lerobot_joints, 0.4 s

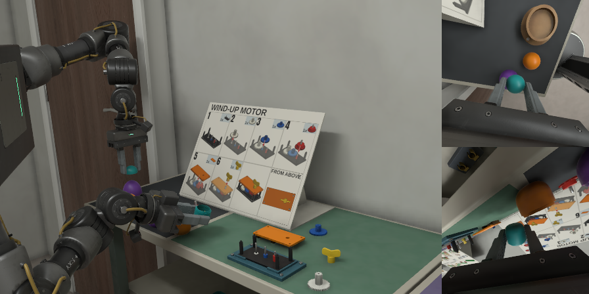R joints 17 20 -62 120 43 -50 19, 527 -61 856, 89 32 -33, -25 94 22, 37. L joints 110 43 -122 139 -67 -4 -59, 369 285 894, 0 0 -100, -86 -51 0, 38. Torso joints 703. Camera 404 -1105 1271, 17 96 -23, 98 -18 -6
{"right_j1.pos": 16.7, "right_j2.pos": 20.3, "right_j3.pos": -62.2, "right_j4.pos": 119.7, "right_j5.pos": 42.6, "right_j6.pos": -50.0, "right_j7.pos": 19.5, "right_grip.pos": 34, "left_j1.pos": 110.0, "left_j2.pos": 43.1, "left_j3.pos": -122.4, "left_j4.pos": 138.7, "left_j5.pos": -66.8, "left_j6.pos": -3.7, "left_j7.pos": -58.9, "left_grip.pos": 34, "t1.pos": 702.5}

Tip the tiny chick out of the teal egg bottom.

{"right_j1.pos": 11.8, "right_j2.pos": 19.9, "right_j3.pos": -64.5, "right_j4.pos": 115.1, "right_j5.pos": 51.9, "right_j6.pos": -32.7, "right_j7.pos": 2.9, "right_grip.pos": 27, "left_j1.pos": 110.0, "left_j2.pos": 43.1, "left_j3.pos": -122.4, "left_j4.pos": 138.7, "left_j5.pos": -66.8, "left_j6.pos": -3.7, "left_j7.pos": -58.9, "left_grip.pos": 29, "t1.pos": 702.5}
